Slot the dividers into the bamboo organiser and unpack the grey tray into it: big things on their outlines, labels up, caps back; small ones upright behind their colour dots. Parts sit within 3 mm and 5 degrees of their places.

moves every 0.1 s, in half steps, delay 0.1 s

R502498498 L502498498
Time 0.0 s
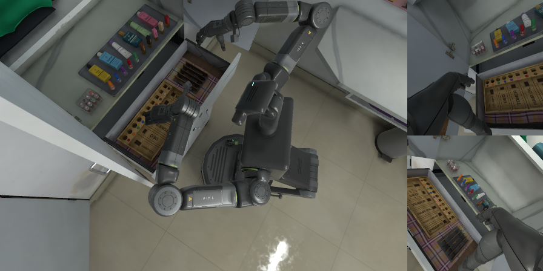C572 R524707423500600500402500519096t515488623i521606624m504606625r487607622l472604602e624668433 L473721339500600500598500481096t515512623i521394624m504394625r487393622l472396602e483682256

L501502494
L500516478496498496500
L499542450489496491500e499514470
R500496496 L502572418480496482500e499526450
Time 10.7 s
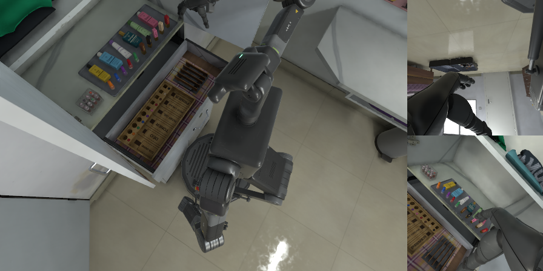C572 R503683433500600500406500534096t515488623i524605624m506606625r490540566l478539560e603654439 L552816234593466489478421557096t515512623i521394624m504394625r487393622l472396602e526746220

hold
hold
hold
hold
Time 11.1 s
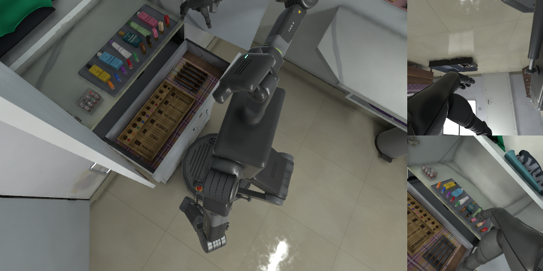C572 R505683433500600500406500534096t515488623i524605624m506606625r490540566l478539560e603654440 L553816234593466489478421557096t515512623i521394624m504394625r487393622l472396602e526746220

hold
hold
hold
hold
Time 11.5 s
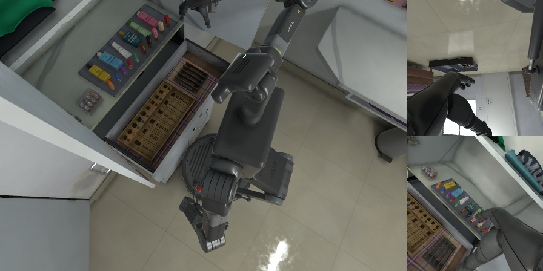C572 R505683433500600500406500534096t515488623i524605624m506606625r490540566l478539560e603654440 L553816234593466489478421557096t515512623i521394624m504394625r487393622l472396602e526746220

hold
R496500502500498498500
R496504504500494496500
R493508505503488494500
R491512509503482492500
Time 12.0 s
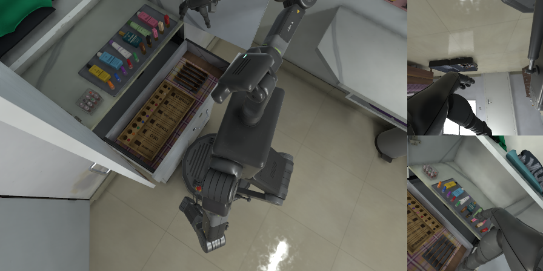C572 R505683434501600500405501532096t515488623i524605624m506606625r490540566l478539560e602654440 L553816234593466489478421557096t515512623i521394624m504394625r487393622l472396602e526746220

R488518515503474488500
R488524519503468486500
R488532523503464486500
R489538525503458486500
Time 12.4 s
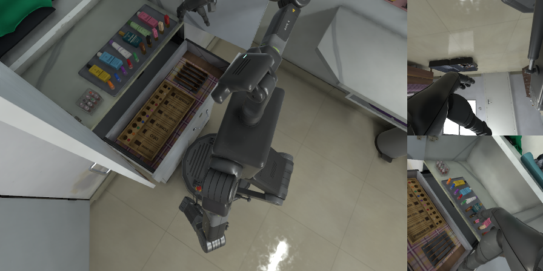C572 R503688437509599504401509512096t515488623i524605624m506606625r490540566l478539560e596659444 L553816234593466489478421557096t515512623i521394624m504394625r487393622l472396602e526746220

R491544529501454486500
R493552531501452488500e470548521
R495560534499450490500e474554519
R499564534495450491500e478556516
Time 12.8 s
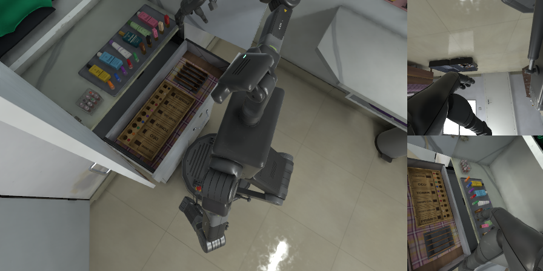C572 R502699444516598509404518478096t515488623i524605624m506606625r490540566l478539560e590668449 L553816234593466489478421557096t515512623i521394624m504394625r487393622l472396602e526746220

R505568535492450495500e483560512
R511576533492450499500e489566509
R515576532492452501500e492560503
R521576528492456503500e500554498
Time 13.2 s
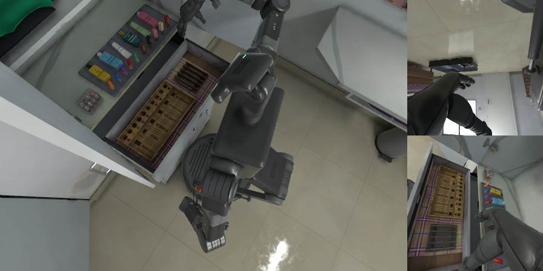C572 R503712451516598510416519448096t515488623i524605624m506606625r490540566l478539560e587678450 L553816234593466489478421557096t515512623i521394624m504394625r487393622l472396602e526746220

R524576524489460507500e505554494
R528570521489466507500e507546493
R528564517491472507500e511540491
R525552513491476507500e507532493
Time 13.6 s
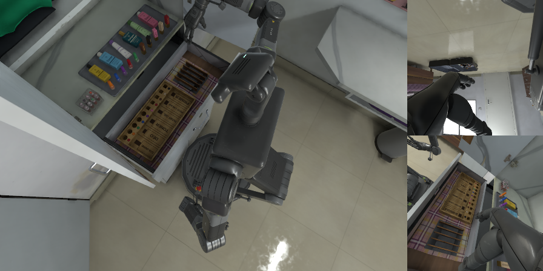C572 R509730457509599505436509424096t515488623i524605624m506606625r490540566l478539560e588692449 L553816234593466489478421557096t515512623i521394624m504394625r487393622l472396602e526746220

R521544510493482507500e511526491
R517532508495486506500e509518493
R512522503498492504500e507512495
R504510500498496502500
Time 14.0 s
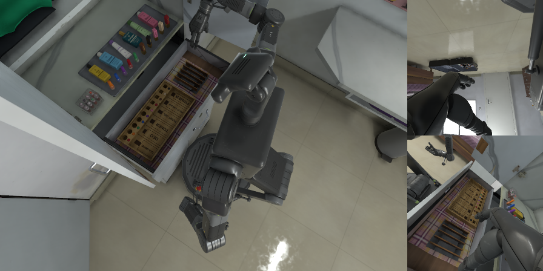C572 R513738459503600501445503416096t515488623i524605624m506606625r490540566l478539560e590696448 L553816234593466489478421557096t515512623i521394624m504394625r487393622l472396602e526746220

hold
hold
hold
hold
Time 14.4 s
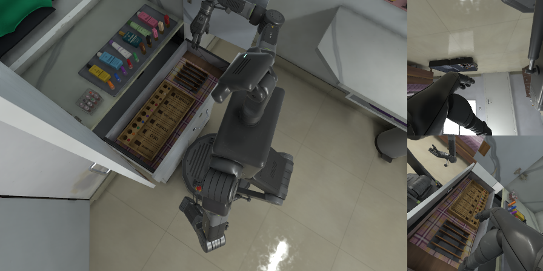C572 R514740459502600500447501415096t515488623i524605624m506606625r490540566l478539560e590696447 L553816234593466489478421557096t515512623i521394624m504394625r487393622l472396602e526746220

hold
R496496500
R494496499
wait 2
R498498498
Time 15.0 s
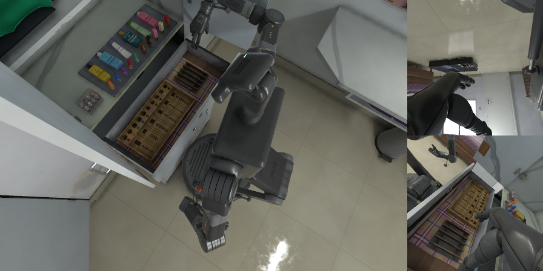C572 R514739459503600500447501415096t515488623i524605624m506606625r490540566l478539560e590696448 L553816234593466489478421557096t515512623i521394624m504394625r487393622l472396602e526746220

R498500498t500502501i500495501m500498500
R498520498t500507501i500489501m500492500
R498542500t500511501i500486501m500488500
R498558500t500512501i500488500m500488500
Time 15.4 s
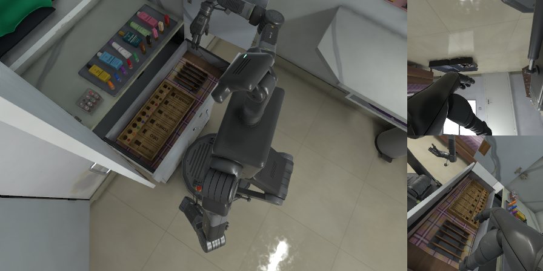C572 R514744459503600500447501415086t515495624i524594626m506599625r490540566l478539560e590698447 L553816234593466489478421557096t515512623i521394624m504394625r487393622l472396602e526746220

R498564500t500512500i500489500m500488500
R498566500t500512500i500489500m500488500
R498564500502500500500t500512500i500489500m500488500
R498566500t500512500i500488500m500488500
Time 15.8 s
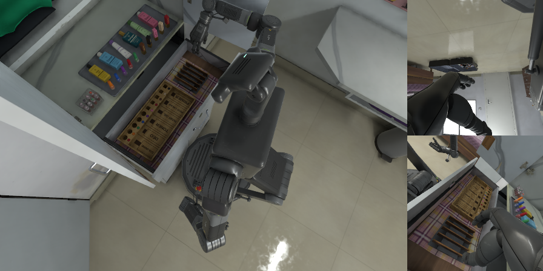C572 R514758459503600500447502415056t515510625i524580626m506583625r490540566l478539560e589704446 L553816234593466489478421557096t515512623i521394624m504394625r487393622l472396602e526746220

R498566500t500510500i500488500m500488500
R498566500t500509500i500487500m500488500
R500566500t500510500i500494500m500488500
R500566500t500510500i500494500m500495500
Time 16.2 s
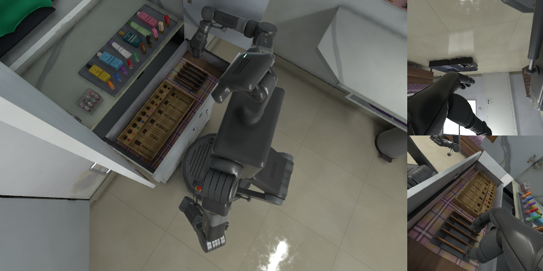C572 R514772459503600500447502415029t515522625i524565626m506568626r490540566l478539560e587712443 L553816234593466489478421557096t515512623i521394624m504394625r487393622l472396602e526746220

R498566500t500509500m500495500
R498566500t500505500m500497500
R498566500t500501499i500498499m500498499
R500566500t500507498i499496499m500496499r500500499l501500499
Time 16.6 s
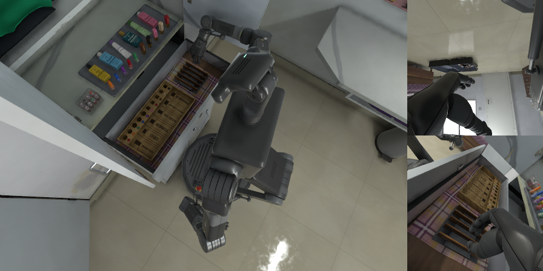C572 R514785459503600500447502415017t515530625i524562626m506563625r490540566l478539560e584718441 L553816234593466489478421557096t515512623i521394624m504394625r487393622l472396602e526746220

R498564500t500501500i500500499m500499500r499500500l501500500
R498558500i500501500r499500500
R498546500r500500501
R498526500
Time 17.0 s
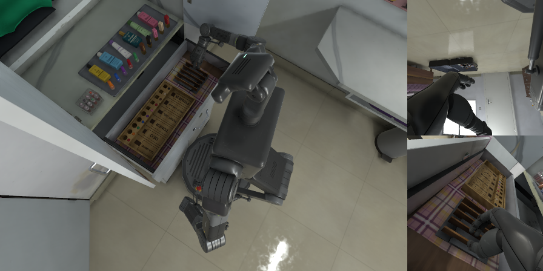C572 R514799459503600500447502415014t515532624i523561625m506561625r490540566l479539559e579725438 L553816234593466489478421557096t515512623i521394624m504394625r487393622l472396602e526746220

R498510498
hold
hold
R498512500
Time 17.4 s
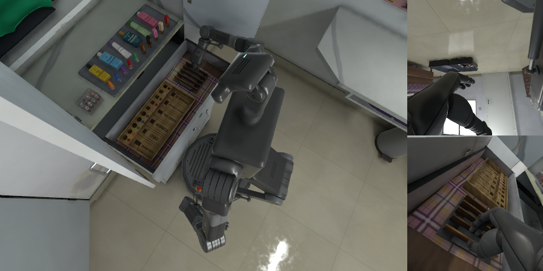C572 R514801459502600500447502415015t515532624i523561625m506562625r490540567l479539560e578726437 L553816234593466489478421557096t515512623i521394624m504394625r487393622l472396602e526746220

R498524498t500503500i500498500m500498500
R498530498t500505500i500496500m500495500
R498524500t500505500
R500518498t500505500i500496500m500496501
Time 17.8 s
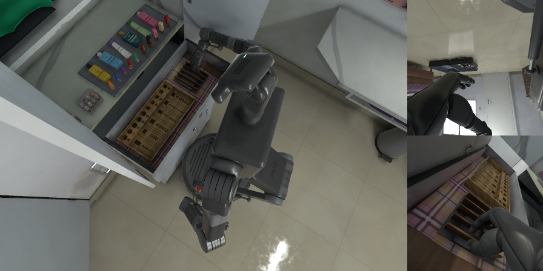C572 R514805459502600500447501415007t515536624i524558625m506556624r490540567l479539560e576729436 L553816234593466489478420556096t515512623i521394624m504394625r487393622l472396602e526746220

Rt500505500i500496500m500497501
Rt499500500i500496500m500502501
Rt500500499i500495500
R504516500t500503499i500498500m500501501
